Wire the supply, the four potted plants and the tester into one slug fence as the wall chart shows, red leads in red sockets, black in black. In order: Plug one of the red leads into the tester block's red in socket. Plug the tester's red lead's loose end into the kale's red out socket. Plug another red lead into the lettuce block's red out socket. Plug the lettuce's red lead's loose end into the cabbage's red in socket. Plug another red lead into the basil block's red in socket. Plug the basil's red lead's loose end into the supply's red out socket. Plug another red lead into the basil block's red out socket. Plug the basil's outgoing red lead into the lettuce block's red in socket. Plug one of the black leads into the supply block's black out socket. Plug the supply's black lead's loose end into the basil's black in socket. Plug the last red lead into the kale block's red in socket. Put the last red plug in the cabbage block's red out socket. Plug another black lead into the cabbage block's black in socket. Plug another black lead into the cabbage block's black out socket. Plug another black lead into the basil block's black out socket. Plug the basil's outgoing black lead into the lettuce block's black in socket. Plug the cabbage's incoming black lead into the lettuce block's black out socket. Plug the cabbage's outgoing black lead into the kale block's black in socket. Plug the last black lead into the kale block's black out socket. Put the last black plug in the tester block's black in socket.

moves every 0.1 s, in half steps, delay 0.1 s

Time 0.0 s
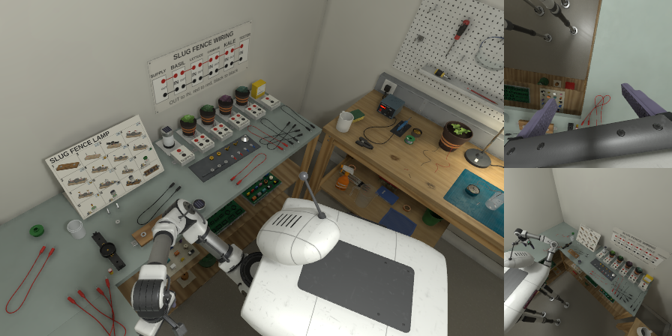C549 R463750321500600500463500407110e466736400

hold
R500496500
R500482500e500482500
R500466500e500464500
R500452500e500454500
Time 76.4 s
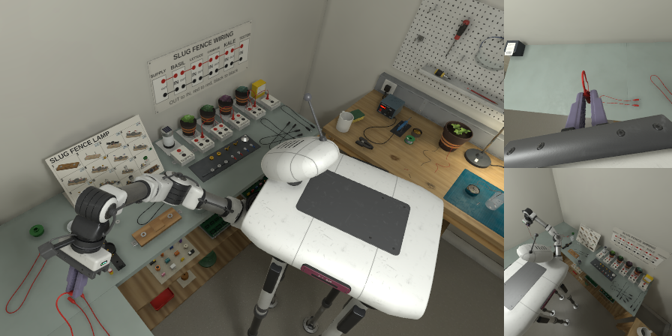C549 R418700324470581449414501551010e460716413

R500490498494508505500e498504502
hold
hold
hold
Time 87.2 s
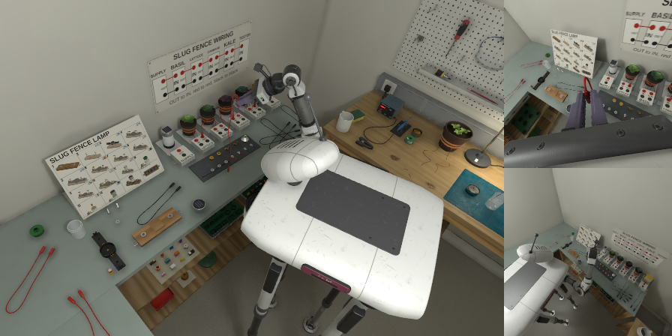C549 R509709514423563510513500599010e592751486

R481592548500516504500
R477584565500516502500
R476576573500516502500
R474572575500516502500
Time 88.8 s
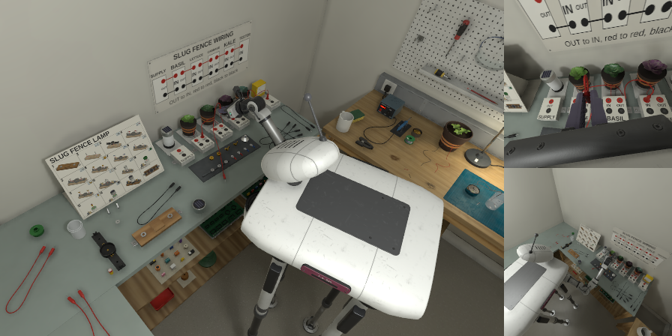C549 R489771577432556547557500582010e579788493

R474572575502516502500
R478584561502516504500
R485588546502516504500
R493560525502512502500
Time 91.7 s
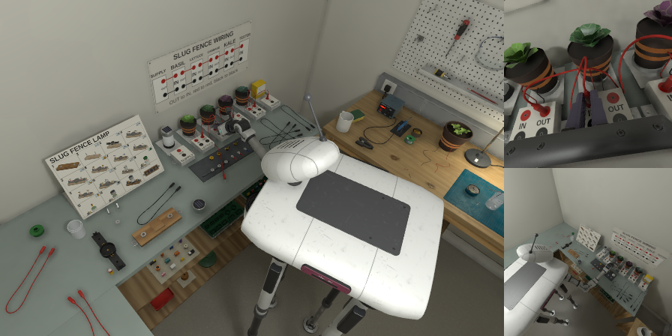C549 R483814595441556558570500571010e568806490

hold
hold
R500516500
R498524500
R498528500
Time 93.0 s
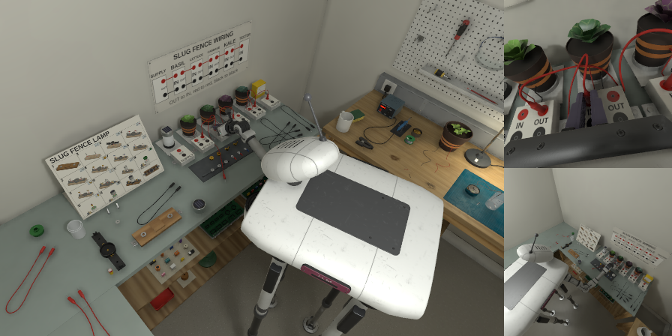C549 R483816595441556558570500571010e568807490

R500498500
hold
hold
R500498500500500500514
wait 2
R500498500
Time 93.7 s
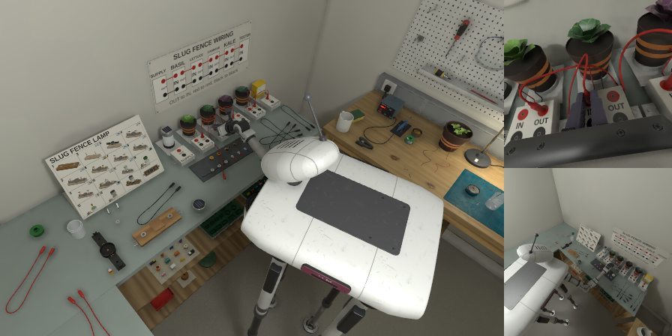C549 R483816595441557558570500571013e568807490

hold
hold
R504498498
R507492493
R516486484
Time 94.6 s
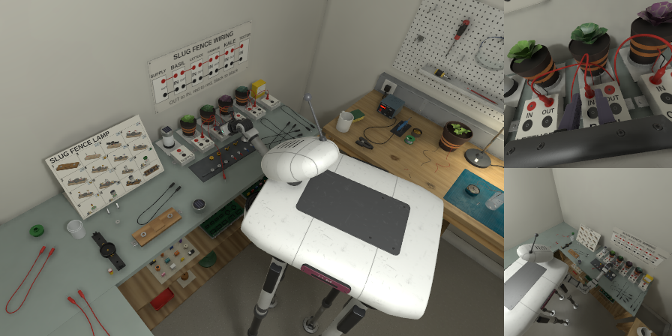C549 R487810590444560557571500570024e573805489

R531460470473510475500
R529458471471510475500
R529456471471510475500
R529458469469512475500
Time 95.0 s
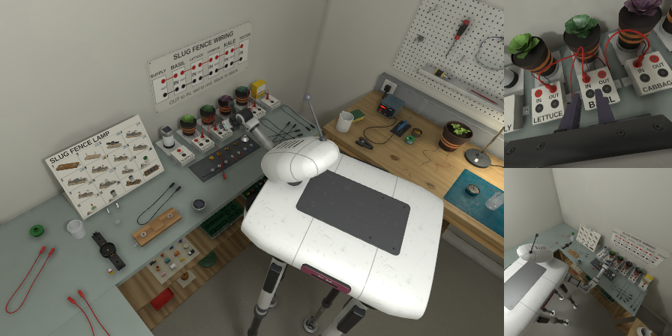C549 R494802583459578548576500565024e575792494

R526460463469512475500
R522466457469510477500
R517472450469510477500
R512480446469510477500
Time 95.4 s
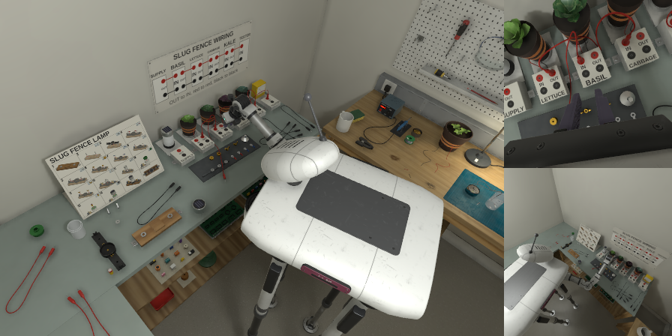C549 R500794575477592532581500558024e572777499

R508486443469510477500e485436510
R506492441468512479500
R505494439468512479500
R503500439466510482500e490424499
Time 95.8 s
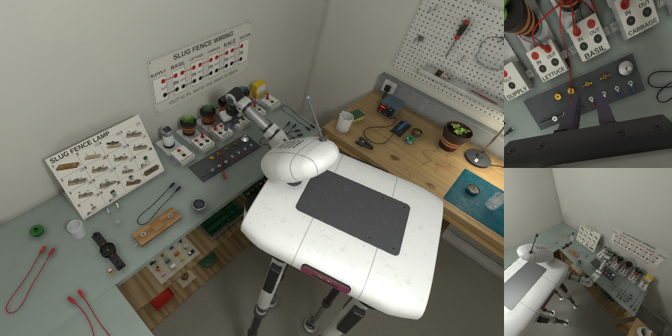C549 R502790563494599512586500551024e568766501

R503502439466510482500e493408495
R507502439466512482500e487428495
R503510437466512484500e484454498
R502520443466512484500e482462498
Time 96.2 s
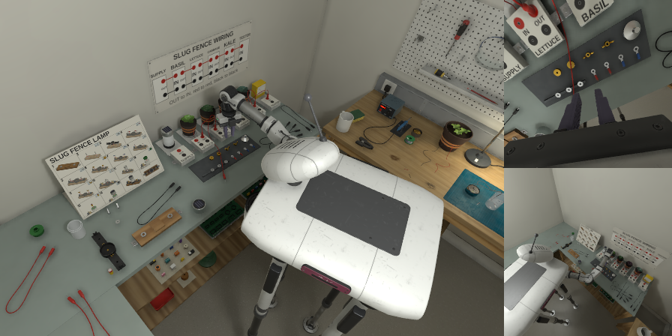C549 R502790550507599487590500544024e565752501

R504530447464512484500e474474503
R503540455464510486500e470484505
R502548464464510488500e469494507
R501544474473510489500e471498507
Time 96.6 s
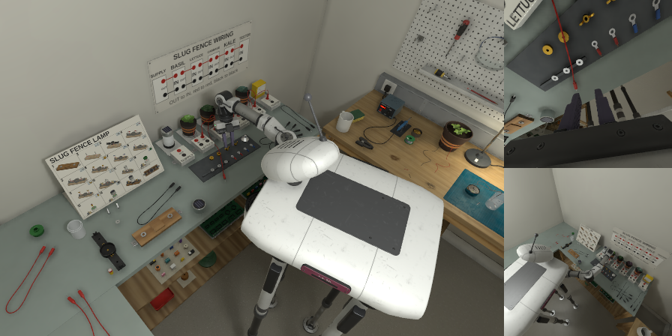C549 R503796539515591462593500537024e561745501

R502532484483506494500e480496504
R501518492492502497500
hold
hold
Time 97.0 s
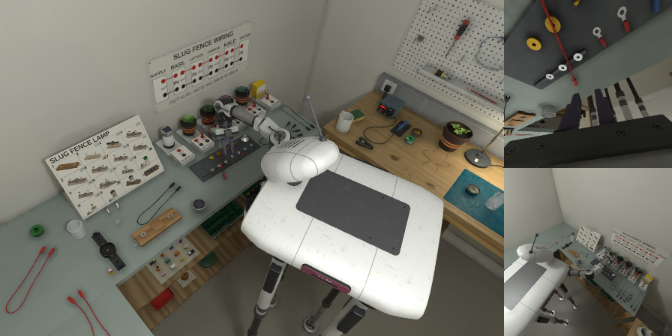C549 R503803535518584448595500532024e556745502

hold
R497506490500502500500
R496514478e511486493
R492528461500504502500e517478490
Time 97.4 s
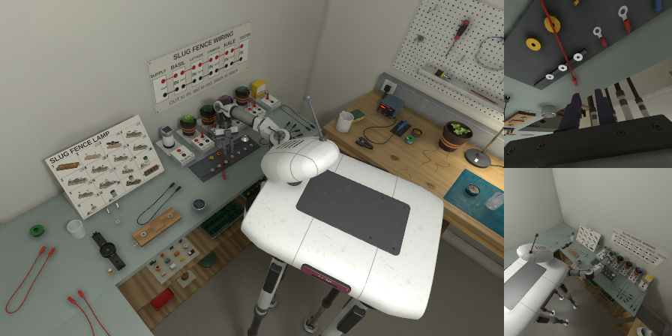C549 R503803535518584448595500532024e556745502

R488536447500506500500
R485544437500506500500
R485548437500506500500
R489556451500506500500
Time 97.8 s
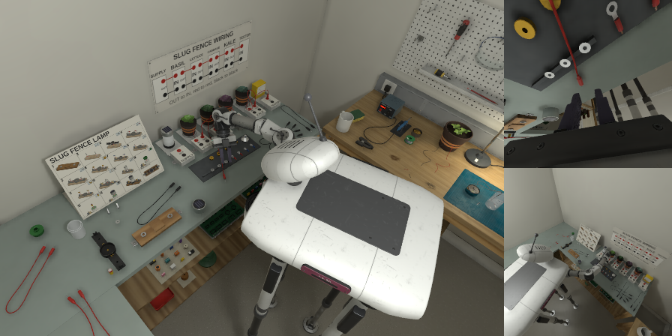C549 R500811524516584448596500529024e560743500

R492560467500506500500
R496552484
R500536496
R500524500
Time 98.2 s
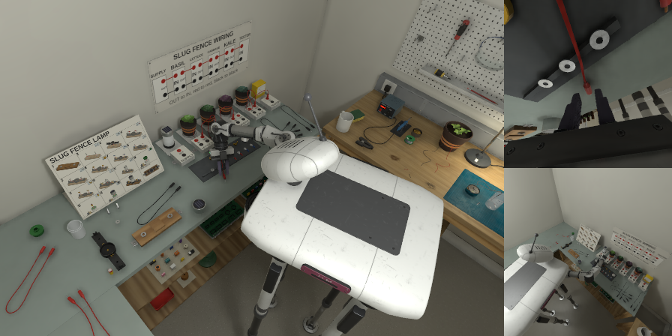C549 R498823517514584447597500525024e563747501

R500518500
R500512500
hold
R500508500500500500476
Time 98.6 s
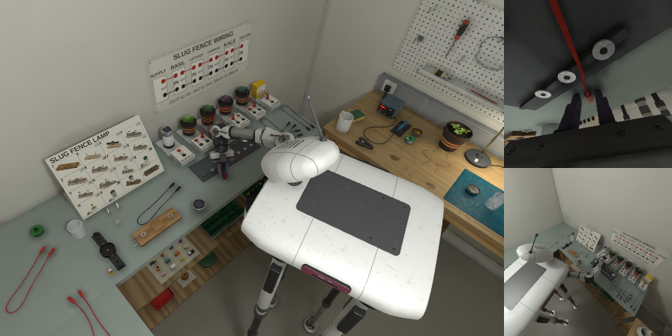C549 R499826517514584447597500525024e562749501

hold
hold
hold
hold
R500508500
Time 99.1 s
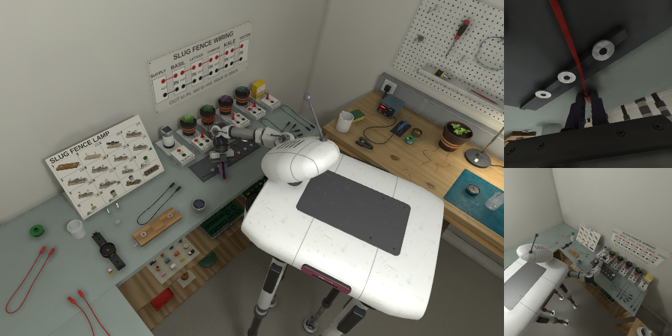C549 R498826517514584447597500525011e562749501

hold
hold
R500502500
R500490500
R500466500
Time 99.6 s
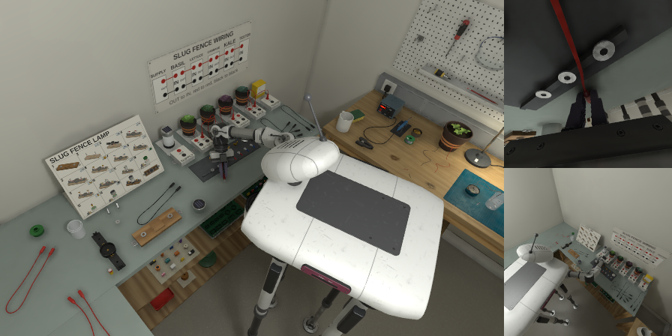C549 R498826517514584447597500525010e562749501

R500438500
R502420500506498501500
R500412500515496504500
R500410500523492508500
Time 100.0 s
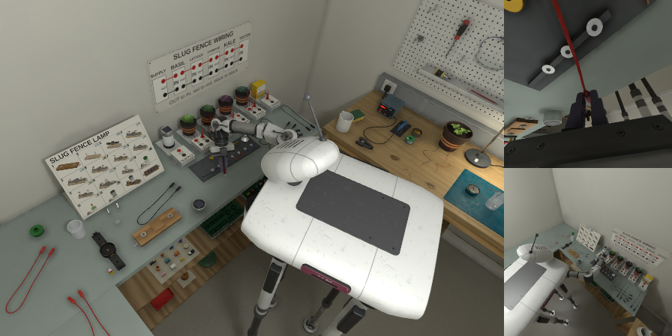C549 R499812517514586450597500526010e564743499

R498410500527488509500e533448468
R492412503531488511500e536478476
R481414510534488512500e530490483
R466424520534488514500e511494493
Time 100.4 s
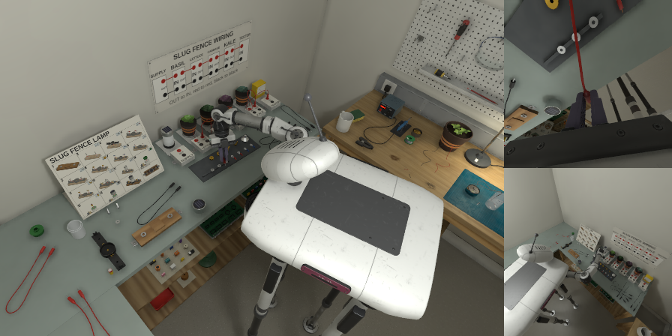C549 R497793517510595471594500533010e570732493

R449438530534488514500e491504507
R436458537534488514500e475504513
R428476542532488515500
R424484544532488517500e469506513
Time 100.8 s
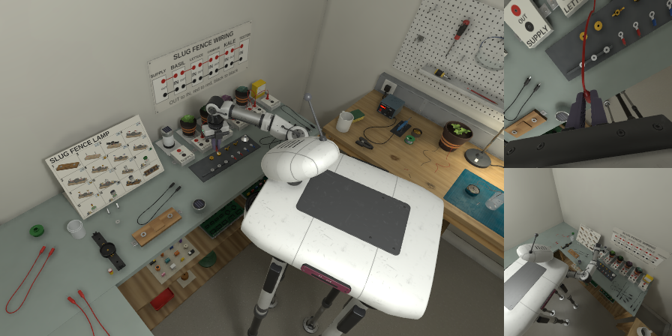C549 R486782524502600495591500542010e569732493

R424486544534488518500e472526521
R424488544534488518500e474524519
R422488545532486519500
R422490545532486521500
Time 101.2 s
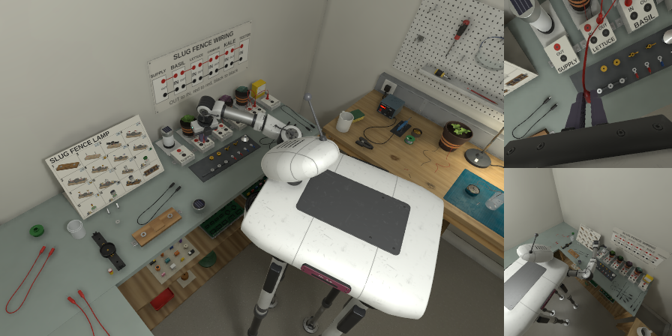C549 R470778533490598518587500550010e563735497

R424490544530488521500
R424490542531488523500
R424490544531488523500
R426502542531486523500
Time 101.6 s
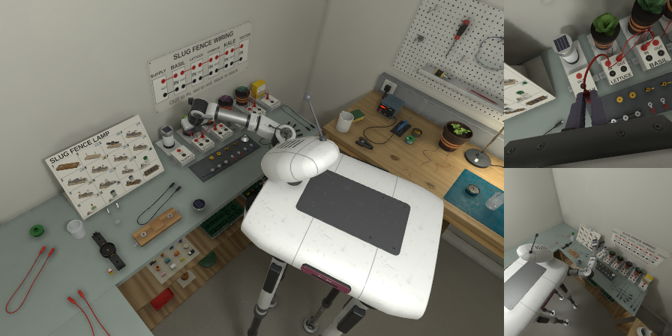C549 R455776543473589538582500558010e557737499

R430518542529488523500
R441542535529488525500
R460566522529488525500
R481582512527486527500
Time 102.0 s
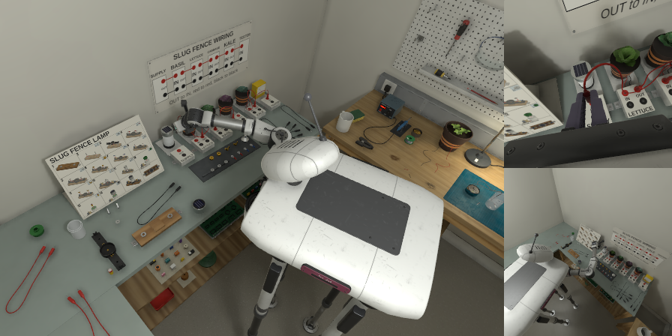C549 R441781551456573552576500565010e554743502

R494588503525486527500
R500590498520490522500
R500586496513494513500
R500572498507496505500
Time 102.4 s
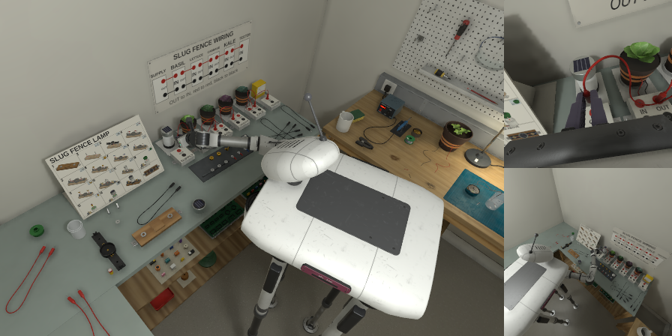C549 R440799552441556559571500571010e563761503

R502552500
R502530500
hold
hold
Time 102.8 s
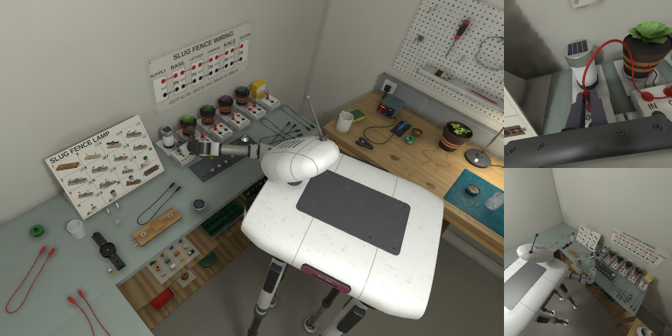C549 R440808551440554559570500572010e564771502

hold
R498508498498500498500
R496518498496500496500e492496503
R496518498e490496503
R498514500
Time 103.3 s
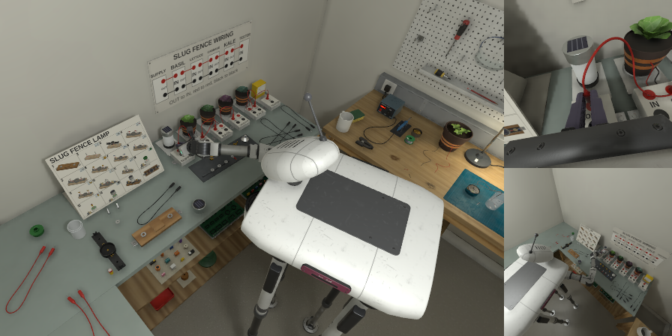C549 R439810551440556558570500572010e563771502

R500512500
R500512500
R500512500
R500514500
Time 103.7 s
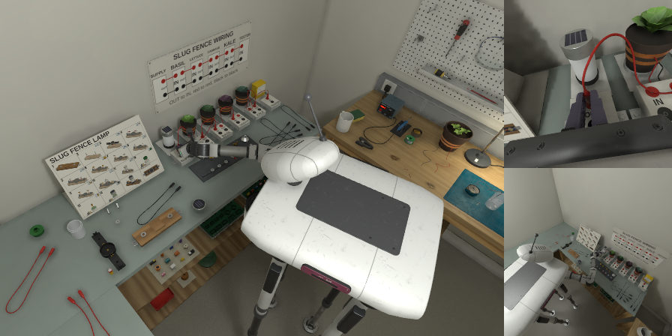C549 R439813551441556558570500572010e563772502

R500518500
R498516502
hold
hold
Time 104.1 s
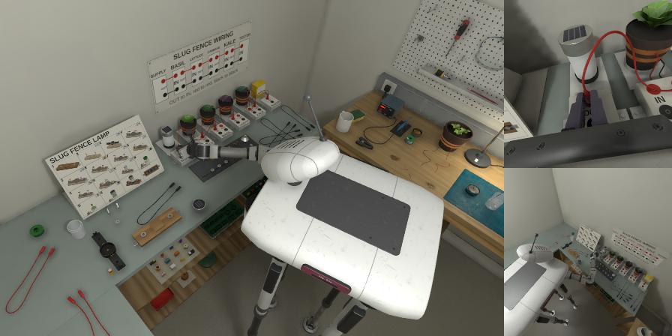C549 R439814551441556558570500572010e563774502

R498516502
R498524502
R498528502
R498530502
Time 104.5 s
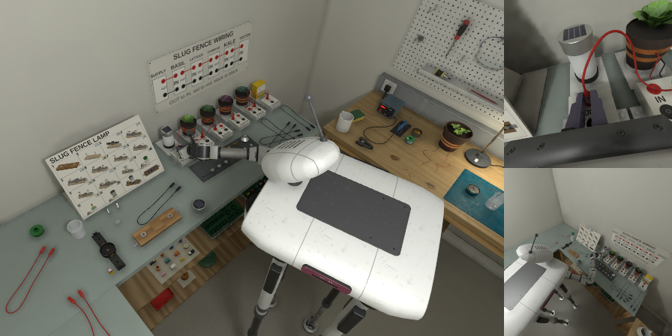C549 R439815551440555558570500572010e563775502

R498524502
R498522502
R498512502
R498504502
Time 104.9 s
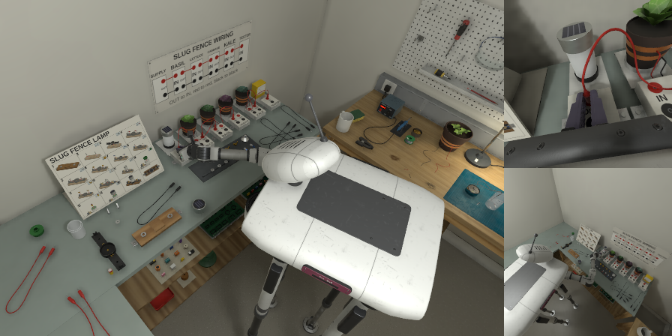C549 R439816551440554559570500572010e563777502

R498500502
R498498502
hold
hold
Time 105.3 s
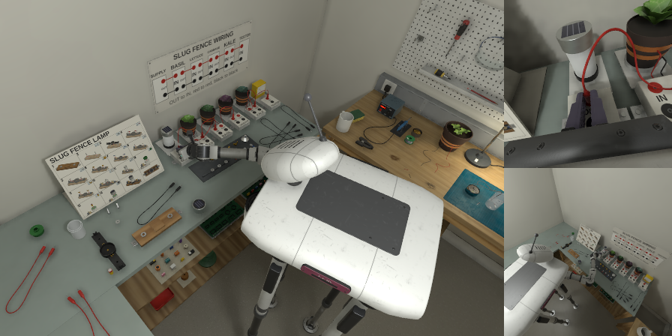C549 R439816551441556558570500572010e563775502

R498498502500500500514
hold
hold
R500498500
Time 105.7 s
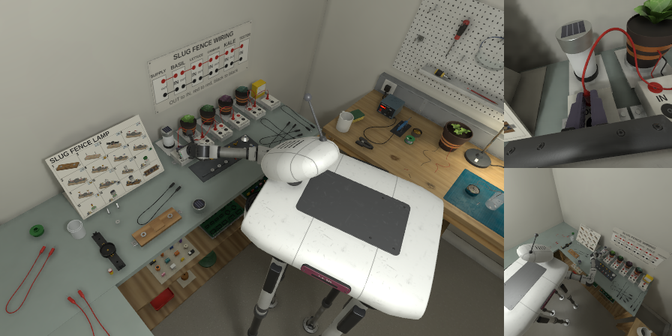C549 R439816551441557557570500572016e562774502

hold
hold
R502498498
R509492491e510488499
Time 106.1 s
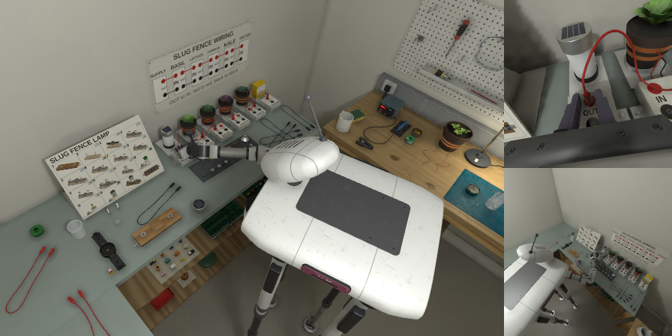C549 R439815551441556558570500572024e562775502

R520482482
R531470470500498498500
R538460464496488496500
R540458461493476491500
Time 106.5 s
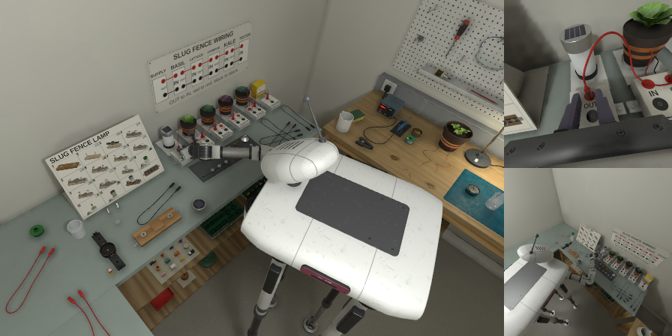C549 R443812547441557557570500572024e567771501

R540454463491468487500e544400477
R538450464490466485500e537388472
R534448462490466485500
R528450459490464485500
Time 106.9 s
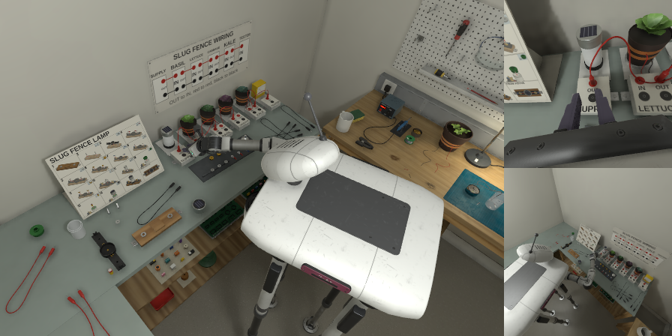C549 R451802539436565542554499584024e576753496

R515454450492464485500
R501464439494464485500
R487476433494464485500
R477488432494464483500
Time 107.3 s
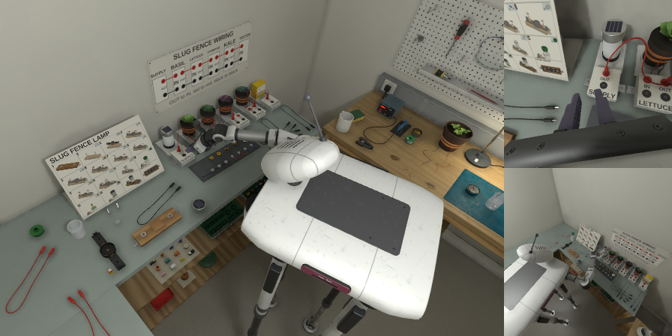C549 R455793529436574522532499595024e579742492

R468496431496464482500
R466500431498464484500
R467502433500466484500
R465502433500466482500
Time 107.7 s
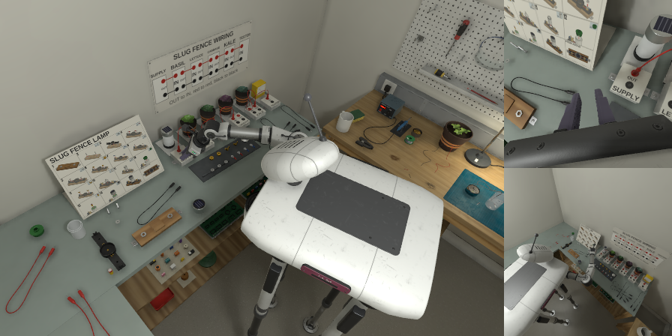C549 R449791514442581504506500600024e571742496

R465502433500466482500
R465504433502466484500
R467504433504466483500
R467504433504464483500
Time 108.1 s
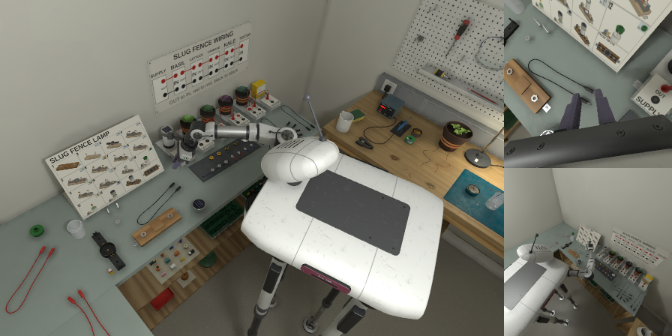C549 R441792500453588491481500598024e558740500

R465504433506464483500
R465504433506466485500
R467502433508466485500
R467502433508466485500
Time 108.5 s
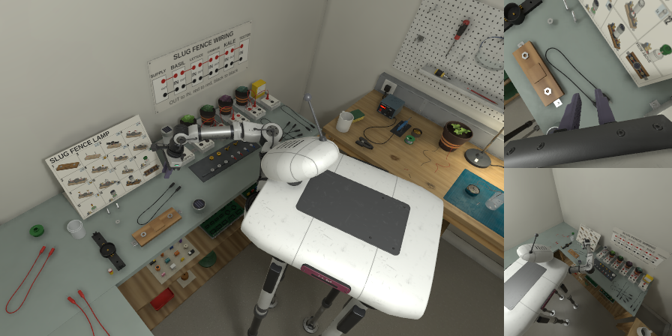C549 R433793486468593485457500590024e542738502

R467504433509466487500
R467504433511466487500
R467504433511466489500e416498487
R466502431513466489500e412516487
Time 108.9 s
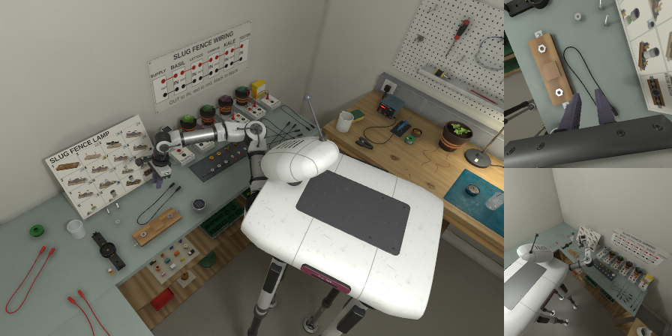C549 R426793472482597485436500577024e525735501

R467504433513466489500
R467504433513466491500
R467504433513466491500
R469502433515466492500
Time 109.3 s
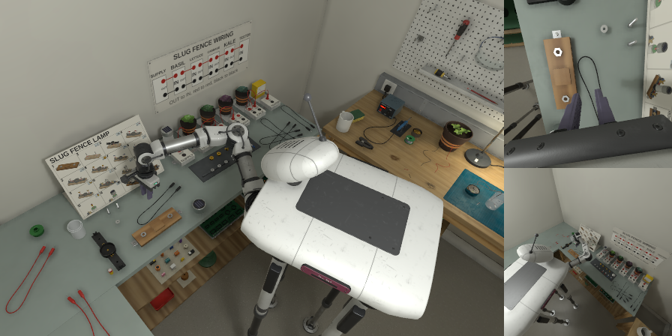C549 R419794458493599490419500558024e507736497

R467502433515466492500
R469504433515466494500
R469504433515466494500e423520458
R469504435518466496500e427522456
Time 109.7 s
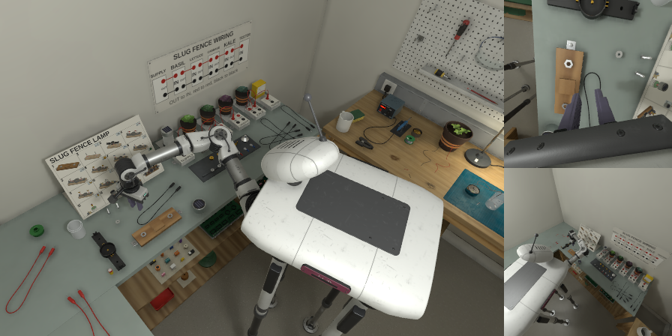C549 R412795444500600500407500536024e490734488

R467506435518466498500
R467504433518466498500
R469502433516466498500
R469502433516466500500
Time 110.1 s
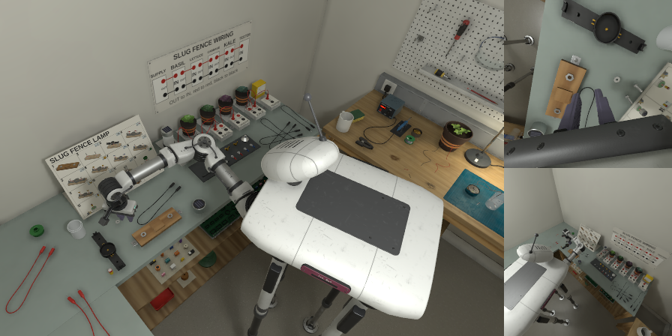C549 R405796430502599513401500512024e476737477

R469504435516464502500
R469504435516464502500
R469504435516466502500
R467504435517466504500
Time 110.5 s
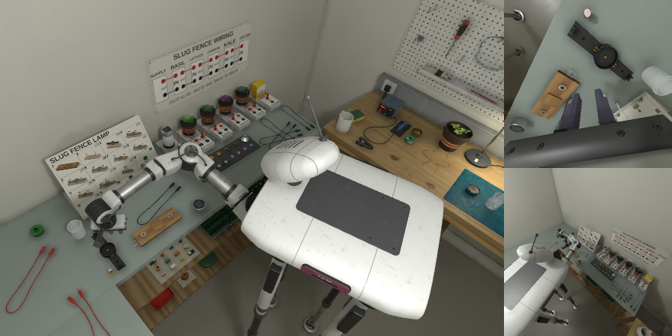C549 R398796416497597525401500486024e465736464

R467504435517466506500
R469504435515466508500
R469504435515466508500
R469504435515466508500
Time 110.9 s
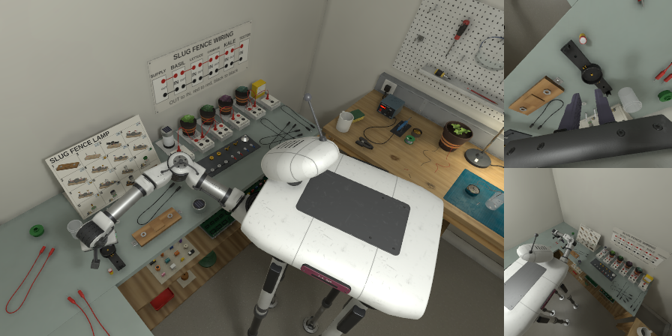C549 R391797403486593534408500462024e458736451

R467504435515464508500
R467504435513464511500
R469508435511468511500
R469512437509474509500
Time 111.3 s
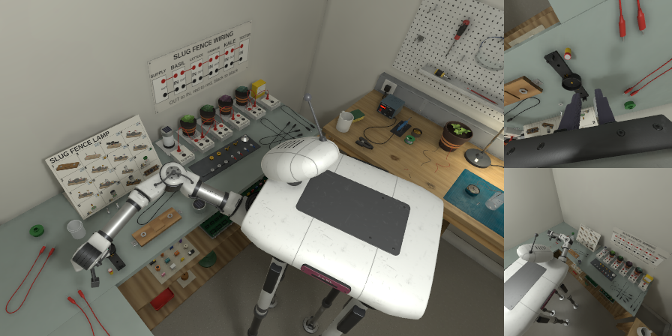C549 R384798389471588539420500440024e454736439

R467520439507482507500
R469530441
R474540448
R480550460
